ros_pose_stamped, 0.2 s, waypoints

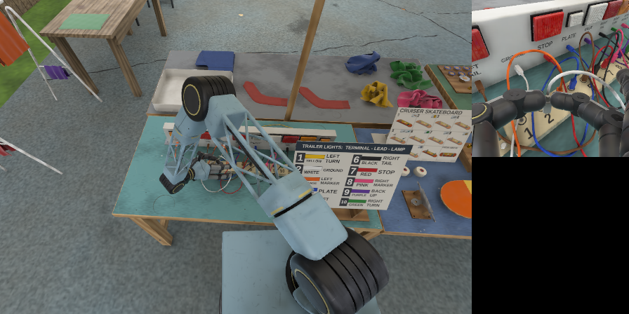R 626 277 955, 64 -64 -43, -70 -72 4, 4, tips 0 -18 158, 30 95 176, 0 10 161, -30 94 176. Base. Head -2 57. Camera 11 201 1912, 55 -2 -84, -3 -100 0
pose: {position: {x: 0.6256, y: 0.2774, z: 0.9553}, orientation: {x: 0.787, y: -0.308, z: 0.490, w: 0.215}}
gripper: {position: 0.0042}
thumb: {thumb_x: 0.0000, thumb_y: -0.0177, thumb_z: 0.1581}
index: {index_x: 0.0303, index_y: 0.0951, index_z: 0.1764}
middle: {middle_x: 0.0000, middle_y: 0.0098, middle_z: 0.1607}
ring: {ring_x: -0.0303, ring_y: 0.0941, ring_z: 0.1761}
base: {forward: 0.0000, left: 0.0000, turn_left: 0.000}
head: {pan: -0.028, tilt: 0.988}

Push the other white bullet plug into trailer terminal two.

pose: {position: {x: 0.6457, y: 0.2639, z: 0.9332}, orientation: {x: 0.792, y: -0.295, z: 0.494, w: 0.207}}
gripper: {position: 0.0000}
thumb: {thumb_x: 0.0000, thumb_y: -0.0092, thumb_z: 0.1530}
index: {index_x: 0.0303, index_y: 0.0949, index_z: 0.1765}
middle: {middle_x: 0.0000, middle_y: -0.0052, middle_z: 0.1512}
ring: {ring_x: -0.0303, ring_y: 0.0948, ring_z: 0.1761}
base: {forward: 0.0000, left: 0.0001, turn_left: 0.000}
head: {pan: -0.029, tilt: 0.987}
